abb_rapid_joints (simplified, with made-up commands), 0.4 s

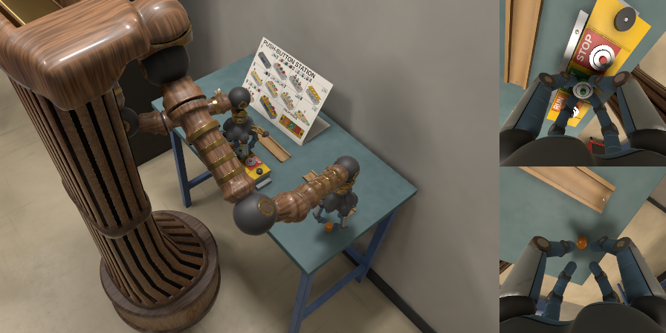R joints 102 63 -113 96 59 -72 118, 425 -645 88, 0 0 -100, -41 -91 0, 46, tips 0 -33 179, 33 0 179, 0 33 179, -32 0 179. L joints 67 -30 -95 96 -29 -97 90, 401 -176 79, 0 0 -100, -41 -91 0, 40, tips 0 30 179, 29 0 180, -3 -30 181, -29 1 180. Torso joints 637. Base. Camera -389 -1063 1458, 43 45 -78, 73 -68 1
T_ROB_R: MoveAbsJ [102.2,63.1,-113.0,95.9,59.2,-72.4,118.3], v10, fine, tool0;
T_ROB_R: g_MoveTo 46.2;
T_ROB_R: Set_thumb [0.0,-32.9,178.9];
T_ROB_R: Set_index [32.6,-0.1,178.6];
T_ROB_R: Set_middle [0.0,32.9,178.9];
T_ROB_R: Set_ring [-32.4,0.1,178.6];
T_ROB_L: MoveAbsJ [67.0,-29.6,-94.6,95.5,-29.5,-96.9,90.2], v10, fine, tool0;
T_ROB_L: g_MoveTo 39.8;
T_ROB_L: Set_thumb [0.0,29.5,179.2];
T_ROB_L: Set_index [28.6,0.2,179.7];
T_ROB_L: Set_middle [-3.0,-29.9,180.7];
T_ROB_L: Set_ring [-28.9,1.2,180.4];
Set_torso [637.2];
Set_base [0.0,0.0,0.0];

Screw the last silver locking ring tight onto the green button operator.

T_ROB_R: MoveAbsJ [102.3,63.1,-113.1,95.9,59.2,-72.3,118.2], v10, fine, tool0;
T_ROB_R: g_MoveTo 46.5;
T_ROB_R: Set_thumb [0.0,-33.0,179.0];
T_ROB_R: Set_index [33.0,-0.1,178.8];
T_ROB_R: Set_middle [0.0,33.2,178.8];
T_ROB_R: Set_ring [-32.7,0.1,178.7];
T_ROB_L: MoveAbsJ [71.2,-20.8,-107.0,95.4,-19.4,-100.9,49.6], v150, fine, tool0;
T_ROB_L: g_MoveTo 20.8;
T_ROB_L: Set_thumb [0.0,19.7,174.2];
T_ROB_L: Set_index [12.9,-0.2,172.0];
T_ROB_L: Set_middle [-0.3,-11.5,171.7];
T_ROB_L: Set_ring [-11.5,-0.1,171.9];
Set_base [0.0,-0.1,0.0];
